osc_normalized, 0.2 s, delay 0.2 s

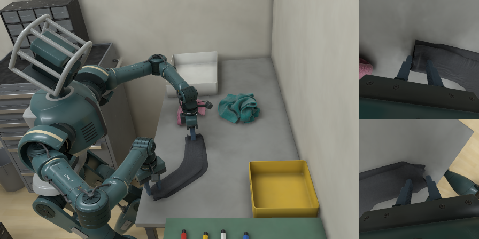R 354 -133 828, -1 -1 -100, -73 -69 1, 32. L 461 190 828, -1 0 -100, 20 -98 0, 33. Base. Camera 703 -967 1769, -20 79 -58, 98 16 -12

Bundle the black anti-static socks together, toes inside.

[0.007, -0.008, 0.024, 0.062, -0.073, -0.002, 0.00, 0.018, -0.002, 0.028, -0.119, -0.038, -0.001, -0.01, 0.000, 0.000, 0.000]
